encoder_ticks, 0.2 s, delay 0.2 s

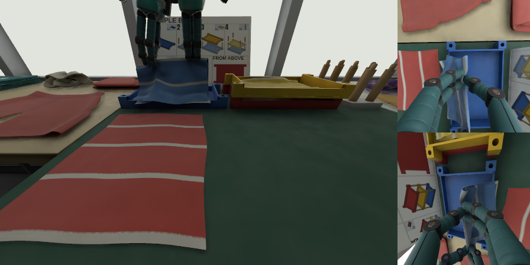R joints 117 35 -74 81 -103 86 72, 603 15 136, 34 0 -94, -94 -1 -34, 0, tips 0 -5 146, 12 5 147, -12 6 147. L joints 121 43 -86 70 -85 97 48, 602 133 125, 1 23 -97, 100 -7 -1, 0, tips 0 7 147, 12 -6 148, -12 -6 148. Torso joints 399. Base. Head 0 32. Camera 187 0 147, 85 0 -53, 0 -100 0
3382,2447,1205,2973,875,3029,2865,0,0,-5,146,12,5,147,-12,6,147,3425,2536,1065,2842,1081,3147,2590,0,0,7,147,12,-6,148,-12,-6,148,399,0,0,2048,2049,2412

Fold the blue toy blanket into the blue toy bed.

3360,2424,1190,2912,849,2990,2829,0,0,3,142,12,-1,144,-12,-1,144,3396,2529,1066,2812,1051,3087,2535,0,0,-4,142,12,3,144,-12,3,144,399,0,0,2048,2048,2411
